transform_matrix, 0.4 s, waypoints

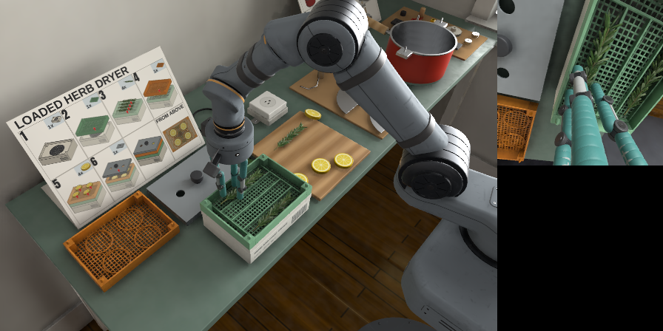R 572 180 98, 0 0 -100, -46 -89 0, 32. Base. Camera 104 610 888, 46 -48 -74, -72 -69 0
matrix: 0.890 -0.456 -0.002 0.572 -0.456 -0.890 0.001 0.180 -0.003 0.000 -1.000 0.098; gripper: 0.032
base: 0.000 0.000 0.000

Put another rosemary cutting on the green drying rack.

matrix: 0.890 -0.456 0.000 0.573 -0.456 -0.890 0.003 0.180 -0.001 -0.002 -1.000 0.095; gripper: 0.031
